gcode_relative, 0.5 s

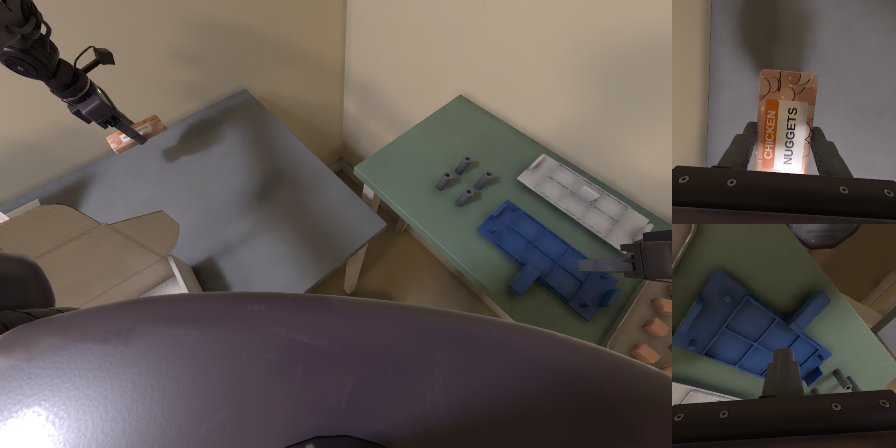R 289 -414 158, 25 26 -93, -6 97 25, 0. L 564 555 115, 15 -14 -98, -69 -73 0, 57. Base. Camera 118 7 577, 45 4 -89, 9 -100 0

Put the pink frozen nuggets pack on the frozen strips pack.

T1 G91 G1 X-0.2 Y-0.2 Z27.9 A0.0 B0.0 C0.0 S0.1
T2 G91 G1 X0.2 Y0.1 Z28.3 A0.0 B0.0 C0.0 S49.1
